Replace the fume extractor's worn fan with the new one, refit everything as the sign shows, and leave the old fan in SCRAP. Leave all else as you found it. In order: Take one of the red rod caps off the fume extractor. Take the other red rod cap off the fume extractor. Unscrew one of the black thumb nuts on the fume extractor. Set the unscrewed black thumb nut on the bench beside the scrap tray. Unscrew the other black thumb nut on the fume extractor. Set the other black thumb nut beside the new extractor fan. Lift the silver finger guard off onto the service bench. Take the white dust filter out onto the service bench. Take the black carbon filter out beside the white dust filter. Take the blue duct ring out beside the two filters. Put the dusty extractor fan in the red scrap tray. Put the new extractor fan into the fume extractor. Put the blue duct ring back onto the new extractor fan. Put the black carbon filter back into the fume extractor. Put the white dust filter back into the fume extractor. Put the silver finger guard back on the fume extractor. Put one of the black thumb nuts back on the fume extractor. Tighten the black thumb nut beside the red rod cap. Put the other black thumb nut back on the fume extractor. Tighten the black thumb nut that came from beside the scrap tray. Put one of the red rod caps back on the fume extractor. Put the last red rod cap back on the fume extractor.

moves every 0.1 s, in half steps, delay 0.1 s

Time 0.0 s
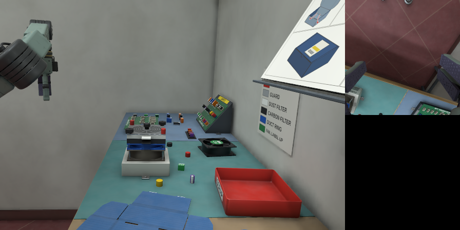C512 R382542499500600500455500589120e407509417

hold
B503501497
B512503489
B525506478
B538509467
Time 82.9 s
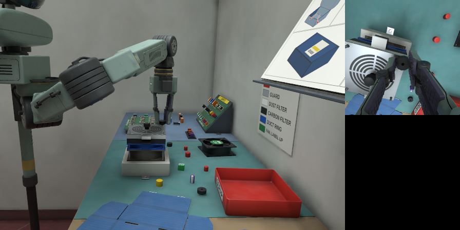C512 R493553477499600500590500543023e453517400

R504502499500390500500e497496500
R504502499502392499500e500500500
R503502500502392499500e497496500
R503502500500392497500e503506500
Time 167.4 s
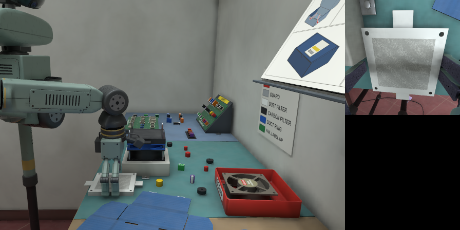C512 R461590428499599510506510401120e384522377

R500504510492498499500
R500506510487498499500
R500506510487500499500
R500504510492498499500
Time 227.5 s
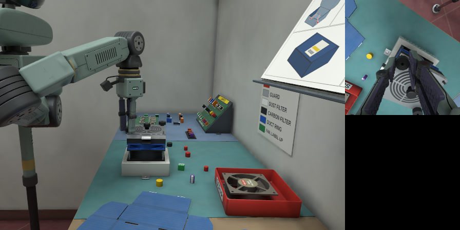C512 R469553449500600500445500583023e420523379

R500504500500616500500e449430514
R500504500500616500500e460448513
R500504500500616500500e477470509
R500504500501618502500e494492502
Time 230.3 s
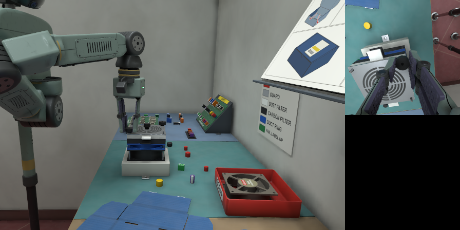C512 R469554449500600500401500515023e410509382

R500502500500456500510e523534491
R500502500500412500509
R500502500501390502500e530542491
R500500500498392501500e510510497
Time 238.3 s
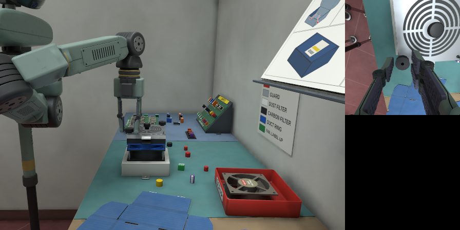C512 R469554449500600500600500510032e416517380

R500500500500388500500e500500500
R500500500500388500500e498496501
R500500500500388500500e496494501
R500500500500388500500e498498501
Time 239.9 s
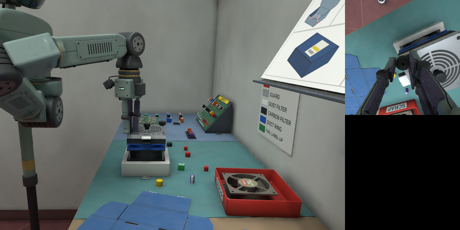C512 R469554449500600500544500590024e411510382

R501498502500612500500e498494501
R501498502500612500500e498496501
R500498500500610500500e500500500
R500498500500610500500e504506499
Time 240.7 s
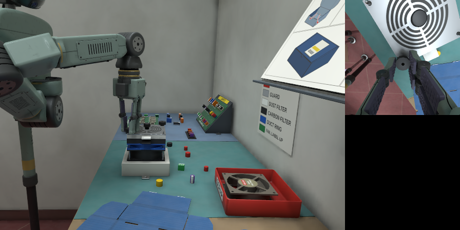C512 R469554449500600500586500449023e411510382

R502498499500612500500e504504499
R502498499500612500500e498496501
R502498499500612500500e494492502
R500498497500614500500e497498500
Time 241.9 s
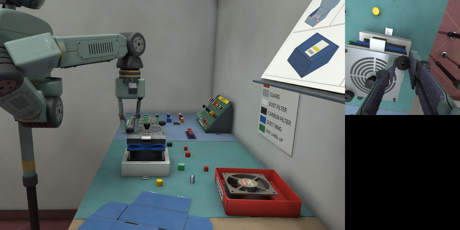C512 R469554449500600500401500485023e411510382

R497498500500566500500
R497498500500526500500
hold
hold
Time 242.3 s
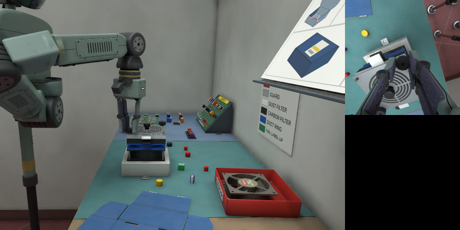C512 R469554449500600500406500534023e410508383

R497498500500452500510e524534488
R497498500500408500509
R497498500500386500500e531544488
R500500500499386498500e519528496
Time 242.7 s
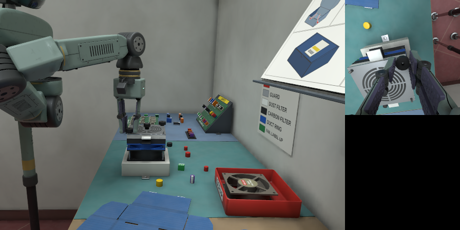C512 R469554449500600500400500504027e414514381

R501500502500388500500e507508500
R500500500500388500500e501500502
R500500500500390500500e497496500
R500500500500386500500e498496501
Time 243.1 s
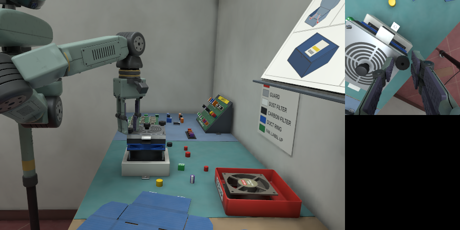C512 R469554449500600500429500430033e416517380

R500500500500388500500e503502500
R500500500500386500500e504506499
R500500500500386500500e502502499
R500500500500386500500e500500500
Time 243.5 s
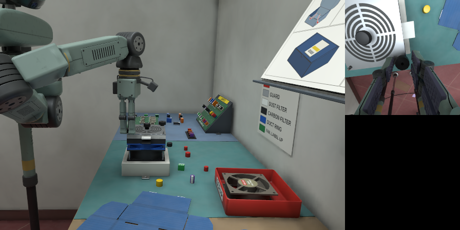C512 R469554449500600500502500400033e416517380

R500500500500388500500e496494501
R500500500500390500500e497498500
R500500500500388500500e500500500
R500500500500386500500e500500500
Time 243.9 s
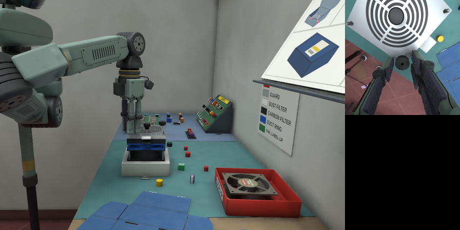C512 R469554449500600500574500433033e416517380

R500500500500388500500e499500498
R500500500500388500500e502504499
R500500500500388500500e504506499
R500500500500386500500e500500500
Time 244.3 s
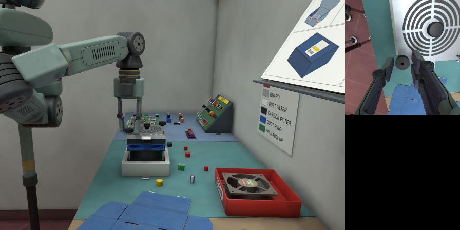C512 R469554449500600500600500508033e416517380

R500498500500388500500e494490502
R500500500500386500500e494492502
R500500500500388500500e502504499
R500500500500388500500e504506499
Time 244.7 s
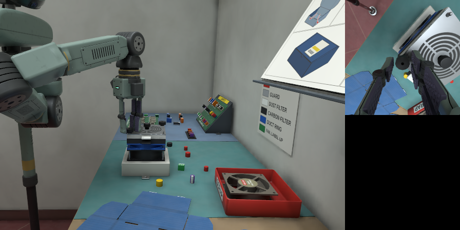C512 R469554449500600500562500578033e416517380

R500500500500386500500e502502499
R500500500500386500500e501498502
R500500500500390500500e509512499
R500500500500402500485
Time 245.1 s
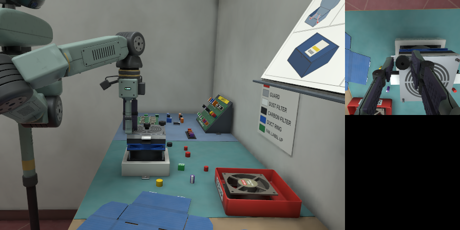C512 R469554449500600500485500599033e416517380

R500500500500478500500e503502500
R500500500500562500500
R498500501500604500500
R500500500500614500500e465450513
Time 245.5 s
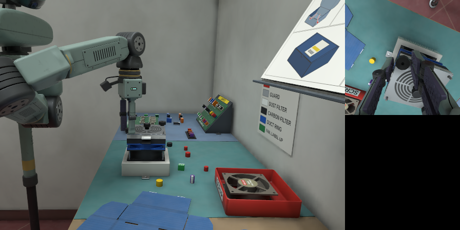C512 R469554449500600500467500594032e416517380

R502500499500610500500e479470508
R500500500500610500500e488486504
R500500500500614500500e497498500
R500500500500612500492e505510497
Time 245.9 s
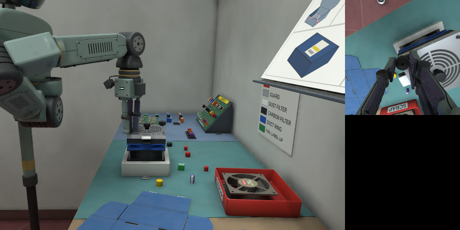C512 R469554449500600500547500589024e411509382

R500500500500610500500e503506498
R500500500500612500500e496496501
R500500500500612500500e499500498
R499500498500614500500e502504499
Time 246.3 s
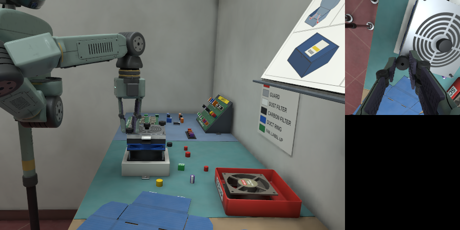C512 R469554449500600500596500527024e411510382

R499500498500612500500e502504499
R499500498500612500500e500502500
R499500498500612500500e497496502
R499500498500612500500e498498501
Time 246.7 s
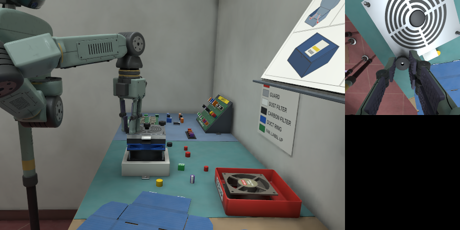C512 R469554449500600500585500448024e411510382

R499500498500614500500e500500500
R499500498500614500500e502504499
R499500498500614500500e500500500
R499500498501612502500e497494502
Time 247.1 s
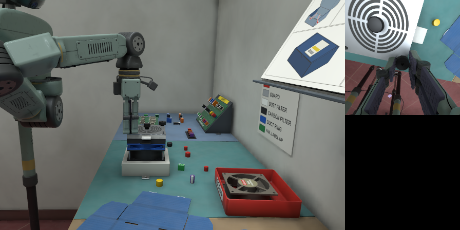C512 R469554449500600500520500402024e411510382

R500500500501614502500e499500498
R500500500500612500500e502504499
R498500501500612500500e502504499
R498498501500612500500e499500498
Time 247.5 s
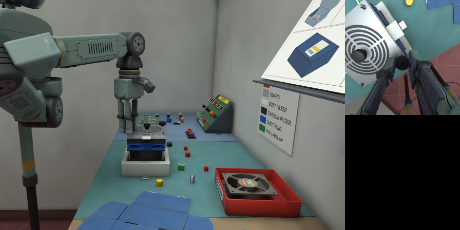C512 R469554449500600500443500418024e411510382

R500498500500612500500e503506498
R500498500500614500500e497498500
R500498500500614500500e494494502
R500498500500606500500e492490503
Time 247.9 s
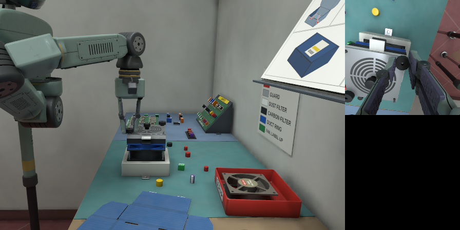C512 R469554449500600500401500485024e411510382

R500498500500568500500
R500498500500526500500
hold
hold
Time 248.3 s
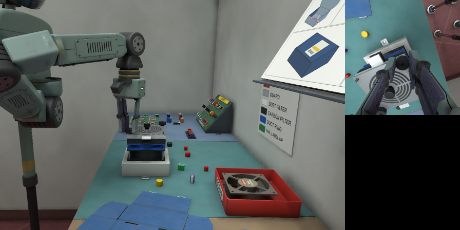C512 R469554449500600500407500536024e410508383

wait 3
R500496500
hold
hold
R500496500500454500510e524534488
R500496500500408500508
R500498500500386500500e531544488
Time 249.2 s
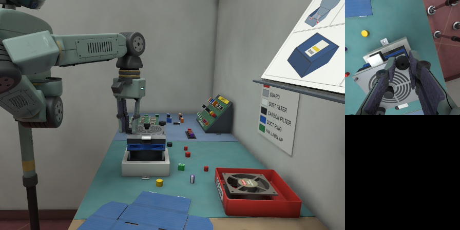C512 R469554449500600500403500525025e411510382

R500502500500384500500e512518496
R498500501500386500500e506508498
R498500501500386500500e506508498
R500500500500386500500e502502499
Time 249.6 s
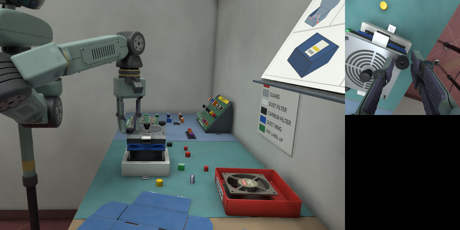C512 R469554449500600500417500445032e416517380

R500500500500386500500e494492502
R500500500500386500500e496494501
R500500500500384500500e502504499
R500500500500384500500e506508498
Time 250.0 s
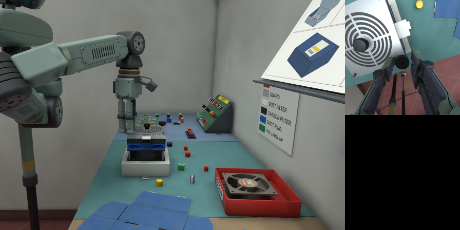C512 R469554449500600500484500401032e416516380

R500500500500386500500e500500500
R500500500500384500500e494490502
R500500500500386500500e494496499
R500500500500384500500e502504499
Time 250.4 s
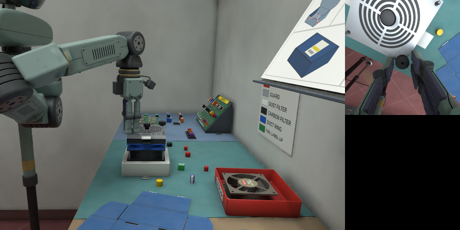C512 R469554449500600500562500422032e416517380

R500500500500384500500e506510498
R500500500500384500500e502502499
R500500500500386500500e496494501
R500500500500384500500e496494501
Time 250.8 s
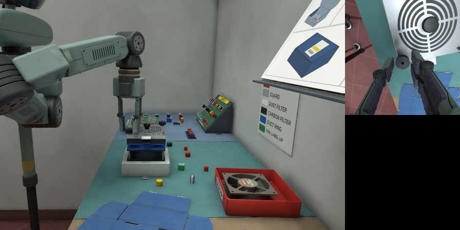C512 R469554449500600500600500494032e416517380

R500500500500386500500e502504499
R500500500500386500500e500500500
R500500500500386500500e498498501
R500500500500384500500e498498501
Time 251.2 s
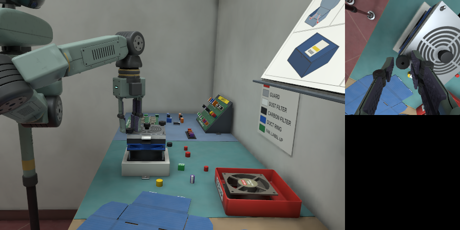C512 R469554449500600500572500570032e416517380

R500500500500386500500e498498501
R500500500500386500500e504504499
R500500500500402500468e501498502
R500500500500474500500
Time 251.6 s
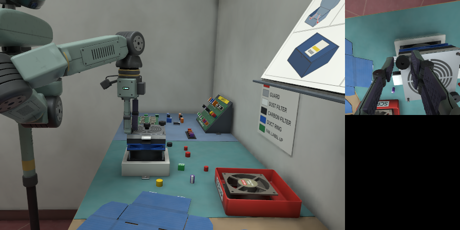C512 R469554449500600500497500600032e416517380

R500500500500558500500e465450513
R498500501500602500500e472458513
R498500501500608500500e489484505
R500498500500610500500e497494502
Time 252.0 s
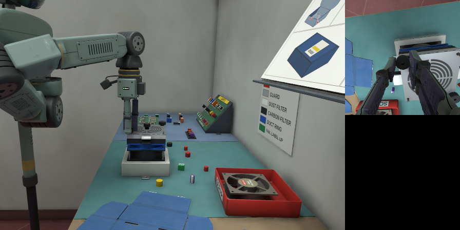C512 R469554449500600500516500599024e411511382

R500498500500610500500e497492502
R500498500500610500500e501498502
R500498500500610500500e506506498
R500498500500610500500e506508498
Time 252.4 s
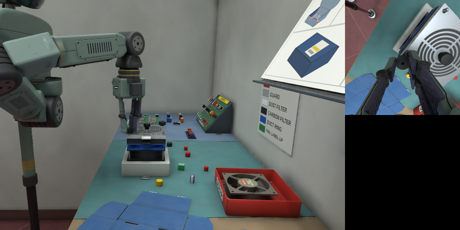C512 R469554449500600500582500557023e411510382

R500498500500610500500e500496503
R500498500500612500500e495492503
R500498500500610500500e498496501
R500498500500610500500e502500499
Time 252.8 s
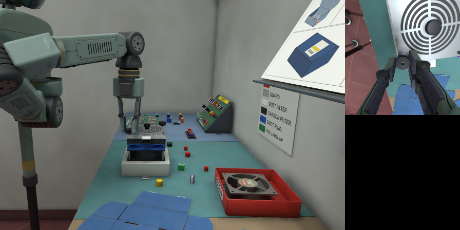C512 R469554449500600500598500481023e411510382

R502498499500608500500e506506498
R502498499500610500500e502502499
R502498499500610500500e497498500
R499498498500610500500e497500500
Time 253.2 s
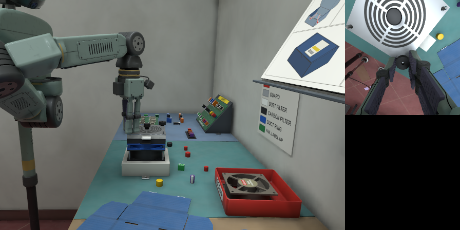C512 R469554449500600500555500416023e412510382

R499498498500612500500e497500500
R499498498500612500500e496496501
R499498498500612500500e499500498
R499498498500610500500e500502497
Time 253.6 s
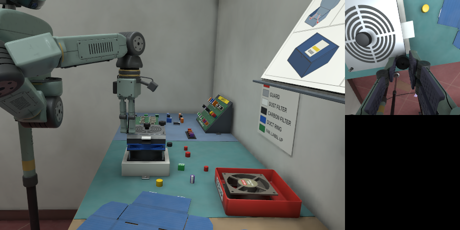C512 R469554449500600500479500402023e411510382

R499498498500610500500e500504497
R499498498500610500500e499502498
R499498498500608500500e494494502
R497498500500596500500e498496501
